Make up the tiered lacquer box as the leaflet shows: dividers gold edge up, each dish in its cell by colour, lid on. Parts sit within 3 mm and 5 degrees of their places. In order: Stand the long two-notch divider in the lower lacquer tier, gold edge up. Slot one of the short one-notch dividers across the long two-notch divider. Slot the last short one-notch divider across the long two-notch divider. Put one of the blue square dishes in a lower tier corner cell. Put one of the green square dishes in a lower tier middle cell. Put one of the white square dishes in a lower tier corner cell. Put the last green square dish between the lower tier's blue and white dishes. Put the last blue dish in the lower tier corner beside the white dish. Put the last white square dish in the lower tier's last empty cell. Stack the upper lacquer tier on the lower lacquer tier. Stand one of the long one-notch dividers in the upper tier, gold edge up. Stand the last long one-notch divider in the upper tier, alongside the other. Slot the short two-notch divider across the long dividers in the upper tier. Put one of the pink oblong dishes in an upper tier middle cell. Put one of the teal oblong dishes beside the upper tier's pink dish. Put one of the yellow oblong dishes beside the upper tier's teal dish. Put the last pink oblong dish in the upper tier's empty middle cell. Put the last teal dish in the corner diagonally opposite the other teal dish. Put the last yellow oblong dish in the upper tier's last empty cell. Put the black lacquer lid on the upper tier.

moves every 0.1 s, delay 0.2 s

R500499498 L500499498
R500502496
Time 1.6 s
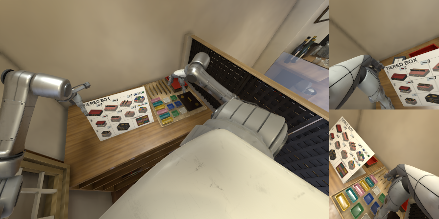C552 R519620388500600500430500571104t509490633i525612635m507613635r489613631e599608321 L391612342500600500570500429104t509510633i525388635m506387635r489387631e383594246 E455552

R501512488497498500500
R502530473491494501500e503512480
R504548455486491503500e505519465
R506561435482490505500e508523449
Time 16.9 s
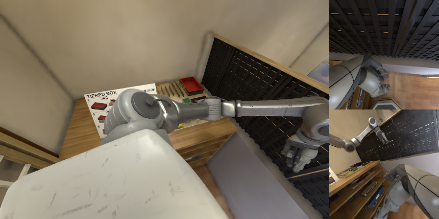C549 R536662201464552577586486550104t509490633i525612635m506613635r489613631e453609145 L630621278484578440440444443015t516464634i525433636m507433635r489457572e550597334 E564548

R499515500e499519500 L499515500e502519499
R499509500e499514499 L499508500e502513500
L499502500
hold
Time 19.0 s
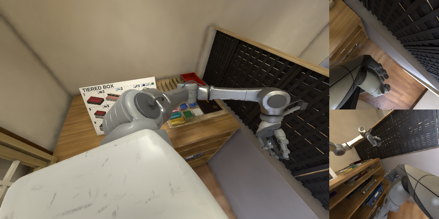C549 R536660201464552577586486550104t509490633i525612635m506613635r489613631e453607144 L612610288523526406498404473015t516464634i525433636m507433635r489457572e522590363 E564548

L469481532466464535500e445478528
L471483537465462540500e443473525
L473485541464460543500e443471520
L474489545463459545500e443470515
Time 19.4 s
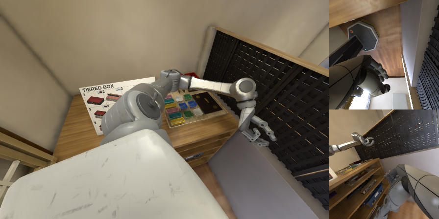C549 R536660201464552577586486550104t509490633i525612635m506613635r489613631e453607144 L601601303566507425547418534015t516464634i525433636m507433635r489457572e499580376 E564548

L474494548463459546500e444465511
L474499550463458546500e448464506
L474504551463457545500e452462502
L472508551464458543500e454459498
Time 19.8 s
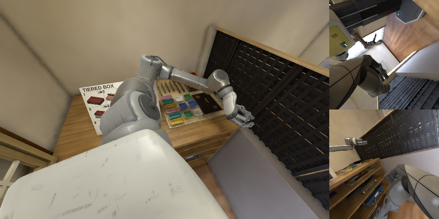C549 R536660201464552577586486550104t509490633i525612635m506613635r489613631e454607144 L591600326588534467538490592015t516464634i525433636m507433635r489457572e475565381 E564548

L469510549466459540500e459461495
L467512546468459537500e463463492
L465513542470461534500e469462490
L465512538473464529500
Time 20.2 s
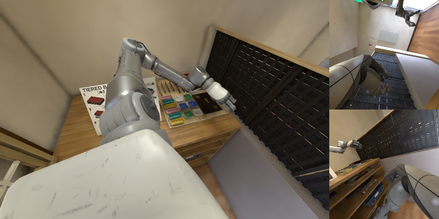C549 R536660201464552577586486550104t509490633i525612635m506613635r489613631e454607144 L577606349566574489467542585015t516464634i525433636m507433635r489457572e458547379 E564548

L467510533477467524500
L470510527480471521500
L474508521484476517500
L480505515488481512500
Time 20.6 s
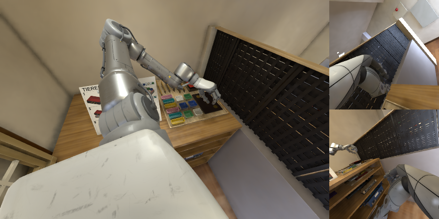C549 R536659201464552577586486550104t509490633i525612635m506613635r489613631e454607144 L562611364539591484418542539015t516464634i525433636m507433635r489457572e449533375 E564548

L486503509493487508500
L492501505497493504500
hold
L500499499500500501500
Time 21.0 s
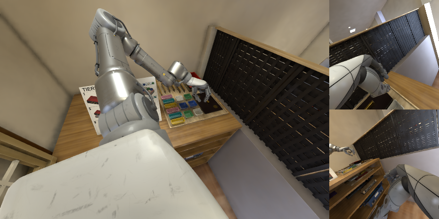C549 R536659201464552577586486550104t509490633i525612635m506613635r489613631e454607144 L555613369531593479407535515015t516464634i525433636m507433635r489457572e445528372 E564548

hold
hold
L500499500
L502500508502498499500
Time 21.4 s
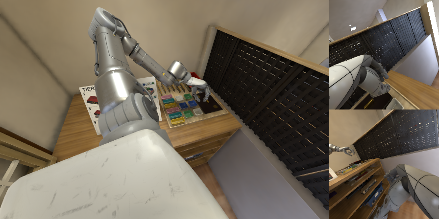C549 R536659201464552577586486550104t509490633i525612635m506613635r489613631e454607144 L555613369530593479407534515015t516464634i525433636m507433635r489457572e445528372 E564548

L505502525506495499500
L506503547510491500500
L506503570514486502500e505504504
L502503590517482504500e509507506
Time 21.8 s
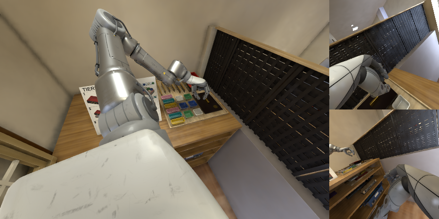C549 R536659201464552577586486550104t509490633i525612635m506613635r489613631e454607144 L556614381532594488406533511015t516464634i525433636m507433635r489457572e446529373 E564548

L494501603519479506500e509509506
L483499609518477509500e510512506
L471497606515477513500e511513506
L460496598511478516500e514514507
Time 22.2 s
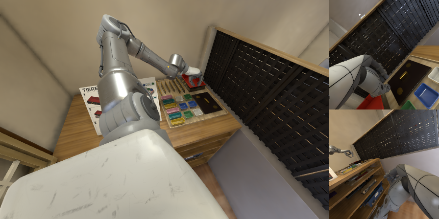C549 R536660201464552577586486550104t509490633i525612635m506613635r489613631e454607144 L553617424522595520404525490015t516464634i525433636m507433635r489457572e450534375 E564548

L454497582505480516500e514514506
L453500562499484515500
L458502539493489513500
L467502520489494510500
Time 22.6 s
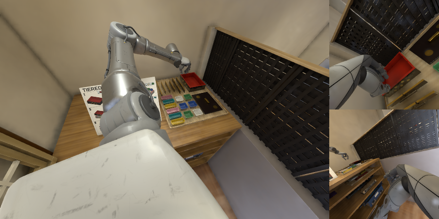C549 R536660200464552577586486550104t509490633i525612635m506613635r489613631e454607144 L534617460494596528407505464015t516464634i525433636m507433635r489457572e457539378 E564548

L478501506487499505500
L489499497486503500500e517507504
L497497491487506497500e516505503
L502494490490506495500e513505504
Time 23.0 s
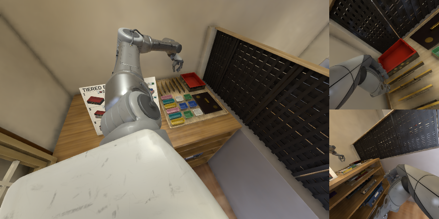C549 R536660200464552577586486550104t509490633i525612635m506613635r489613631e454607144 L523619464486599509408491463015t516464634i525433636m507433635r489457572e463543380 E564548

L505494491493505495500e510504502
L503494493496504496500
L502496496498502498500
hold
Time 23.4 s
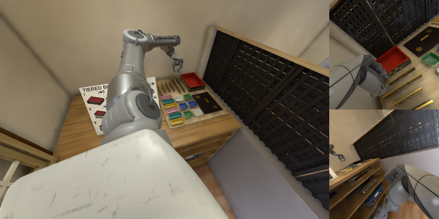C549 R536660200464552577586486550104t509490633i525612635m506613635r489613631e454607144 L525617461494600499404494471015t516464634i525433636m507433635r489457572e467544381 E564548

hold
hold
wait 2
L501498497
L501498496
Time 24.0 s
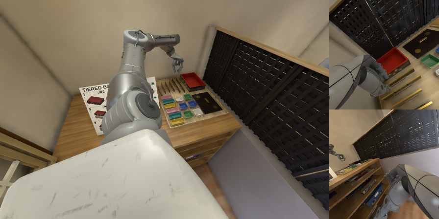C549 R536660200464552577586486550104t509490633i525612635m506613635r489613631e454607144 L525617460494600498404494471015t516464634i525433636m507433635r489457572e467544381 E564548

hold
hold
L501508498i501501500r500500499
L503519498m500501500
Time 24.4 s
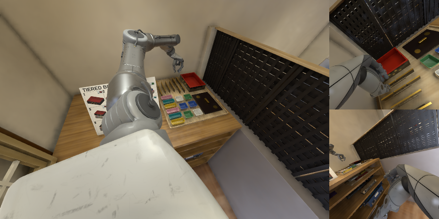C549 R536660200464552577586486550104t509490633i525612635m506613635r489613631e454607144 L525617460494600498404494471015t516464634i525433636m507433635r489457572e467544381 E564548

L503526498i501501500
L501529499m500501500
L500529498500500500500
L499526498
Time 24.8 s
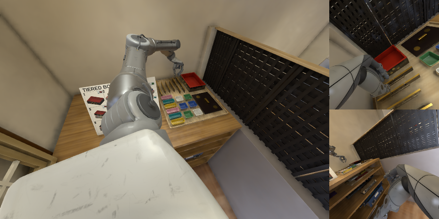C549 R536660200464552577586486550104t509490633i525612635m506613635r489613631e454607144 L527628460494600498404494471014t516464634i526434636m507434635r489457571e469550381 E564548

L499521499
L500517498500501501500
L500509498
hold
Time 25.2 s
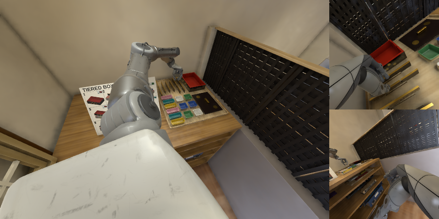C549 R536660200464552577586486550104t509490633i525612635m506613635r489613631e454607144 L526638459493600497404493472014t516464634i526434636m507434635r489457571e473557381 E564548

L499498499
hold
hold
L500509498501499499500
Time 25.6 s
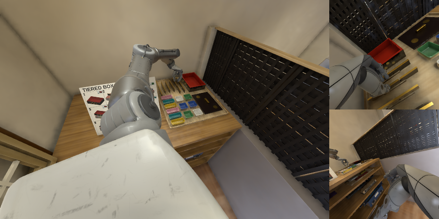C549 R536660200464552577586486550104t509490633i525612635m506613635r489613631e454607144 L526639460493600497404493472014t516464634i526434636m507434635r489457571e473558381 E564548

L500519498e507511500
L500521498
L500516499
L500508499
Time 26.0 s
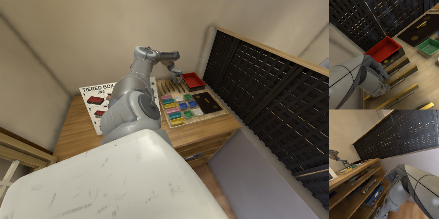C549 R536660200464552577586486550104t509490633i525612635m506613635r489613631e454607144 L526646459494600498404494471014t516464634i526434636m507434635r489457571e475561381 E564548

hold
L499498498
hold
Lt500498500i500503500m500501500
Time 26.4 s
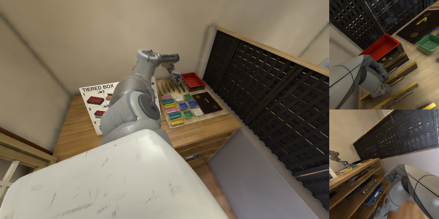C549 R536660200464552577586486550104t509490633i525612635m506613635r489613631e454607144 L527648460494600498404494471014t516464634i526434636m507434635r489457571e477563381 E564548

Lt501495500i500506500m500505500
Li500506500
Lt501495500i500506500m500505500
Lt501496500i500506500m500505500
